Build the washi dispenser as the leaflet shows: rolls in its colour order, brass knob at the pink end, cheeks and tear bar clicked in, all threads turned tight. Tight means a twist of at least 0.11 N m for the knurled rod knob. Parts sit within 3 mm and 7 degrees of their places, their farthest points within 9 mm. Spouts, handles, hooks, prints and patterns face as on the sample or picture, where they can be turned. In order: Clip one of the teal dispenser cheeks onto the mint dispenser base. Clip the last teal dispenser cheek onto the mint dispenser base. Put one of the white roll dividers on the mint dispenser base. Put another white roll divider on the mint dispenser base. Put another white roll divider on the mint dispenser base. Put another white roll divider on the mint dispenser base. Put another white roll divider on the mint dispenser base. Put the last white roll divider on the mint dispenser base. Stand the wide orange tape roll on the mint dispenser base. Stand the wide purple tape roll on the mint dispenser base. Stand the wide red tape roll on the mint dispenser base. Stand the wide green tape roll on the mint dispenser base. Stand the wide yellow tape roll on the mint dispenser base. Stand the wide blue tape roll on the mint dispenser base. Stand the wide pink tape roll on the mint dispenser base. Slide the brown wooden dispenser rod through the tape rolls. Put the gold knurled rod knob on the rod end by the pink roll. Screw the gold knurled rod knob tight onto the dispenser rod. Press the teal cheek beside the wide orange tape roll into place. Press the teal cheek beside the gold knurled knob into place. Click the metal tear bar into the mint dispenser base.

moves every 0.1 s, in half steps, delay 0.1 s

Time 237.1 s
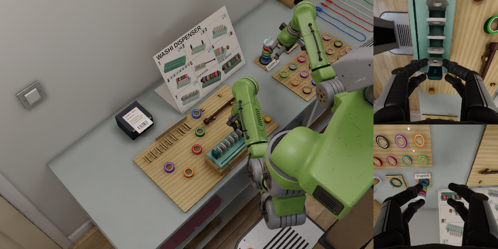C557 R580812544481596520426500432050t518467647i518533647m482533647r482467647e612782463 L537838464503600497431504573024t519519647i518479648m482472647r482528647e546785390

Lt500521498
Lt500509499i500493499
Lt500495500i500501499
Lt500491501i500504499
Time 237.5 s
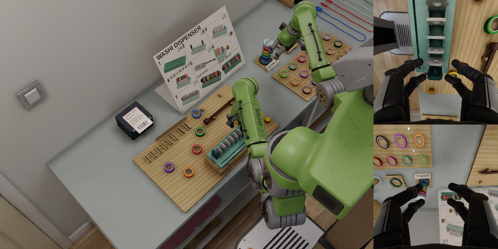C557 R580812544481596520426500432050t518467647i518533647m482533647r482467647e612782463 L537838464503600498431504573057t518539646i518466648m482472647r482528647e546785390

Lt500493501
hold
Lt500498500
hold
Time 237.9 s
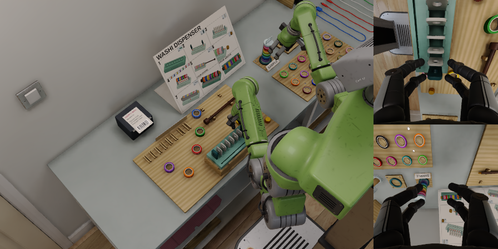C557 R580812544481596520426500432050t518467647i518533647m482533647r482467647e612782463 L537838464503600498431504573044t518530647i518470647m482472647r482528647e546785390

hold
hold
hold
hold
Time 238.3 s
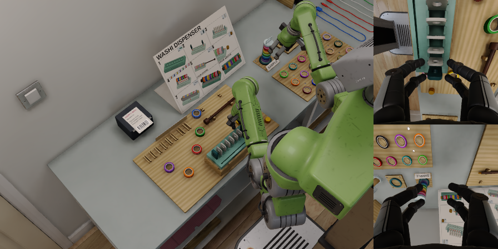C557 R580812544481596520426500432050t518467647i518533647m482533647r482467647e612782463 L537838464503600498431504573043t518529647i518470647m482472647r482528647e546785390

hold
L500480498
L498460496502500498500
L485442485505504492500
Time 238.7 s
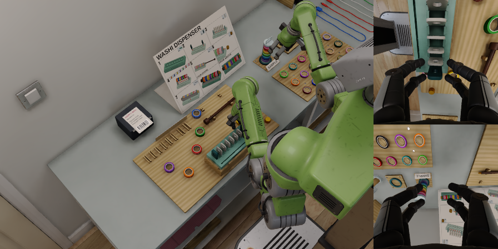C557 R580812544481596520426500432050t518467647i518533647m482533647r482467647e612782463 L537837464503600498431504573043t518529647i518470647m482472647r482528647e546785390

L464438470511508485500
L435450452516512477500
L407472434520514471500
L395496425522514468500
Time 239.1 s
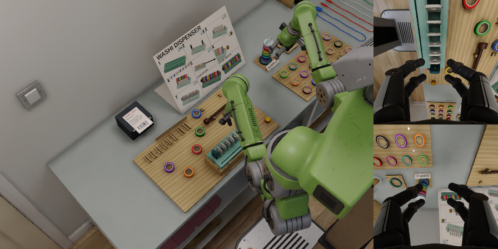C557 R580812544481596520426500432050t518467647i518533647m482533647r482467647e612782463 L530826460513599505436505576043t518529647i518470647m482472647r482528647e543782384

L393510423524514468500
L395524425524516468500
L395534427522516468500
L399544429522516468500
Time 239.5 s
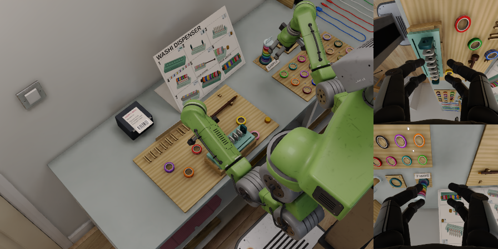C557 R580812544481596520426500432050t518467647i518533647m482533647r482467647e612782463 L508827445537591518445505584043t518529647i518470647m482472647r482528647e536782376

L403552432524516470500
L418560441522514472500
L435566454518512477500
L460556469513510483500
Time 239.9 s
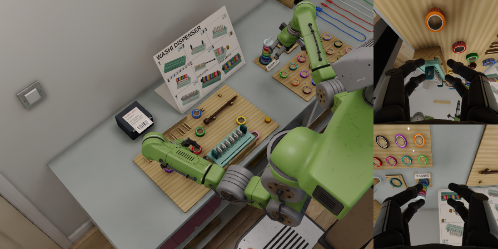C557 R580812544481596520426500432050t518467647i518533647m482533647r482467647e612782463 L489837432559576527456503590043t518529647i518470647m482472647r482528647e519780378

L479540483509506489500
L493520492
hold
hold
